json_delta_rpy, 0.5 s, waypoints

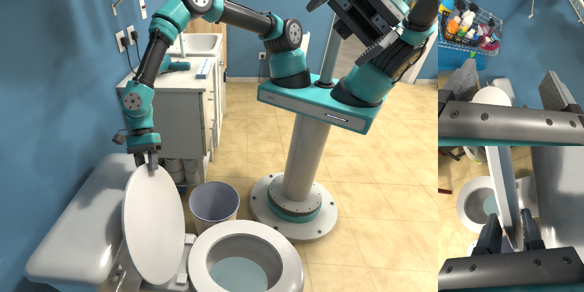R 771 -248 367, 38 48 -79, 55 -80 -22, 32. L 652 189 799, 98 -7 -18, 6 -80 60, 94. Camera 1040 284 868, -60 -52 -61, -64 77 -2

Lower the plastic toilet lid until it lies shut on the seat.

{"right": {"position": {"x": -0.2, "y": -0.1, "z": 0.3}, "rotation": {"roll": -0.1, "pitch": -0.3, "yaw": -0.1}, "grip": 0.21}, "left": {"position": {"x": 0.0, "y": 0.0, "z": 0.2}}}
